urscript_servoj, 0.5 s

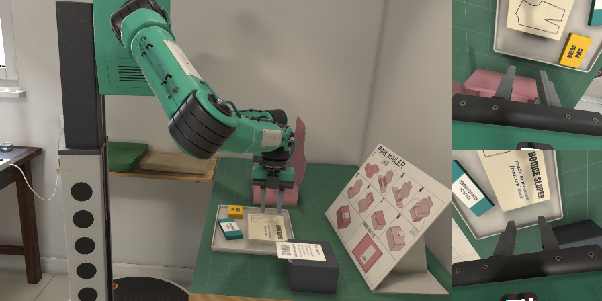R joints 35 60 -67 115 54 -76 -19, 433 -310 118, 2 1 -100, 95 -30 1, 35. L joints 30 -4 -56 84 23 -104 -40, 478 -105 118, 1 0 -100, -99 15 -1, 35. Torso joints 794. Base. Camera 134 -1263 577, 16 94 -29, 99 -15 5
servoj([0.6059, 1.0481, -1.1742, 2.0062, 0.9498, -1.3307, -0.3329]) # right
rq_move(175) # right
servoj([0.5285, -0.0707, -0.9849, 1.4699, 0.4004, -1.8069, -0.6937]) # left
rq_move(174) # left
set_torso([0.794])
set_base([0.000, 0.000, 0.0000])

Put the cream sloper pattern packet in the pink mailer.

servoj([0.6069, 1.0889, -1.1811, 2.0011, 0.9804, -1.3119, -0.4482]) # right
servoj([0.5407, -0.1122, -1.0092, 1.4249, 0.4092, -1.8016, -0.7193]) # left
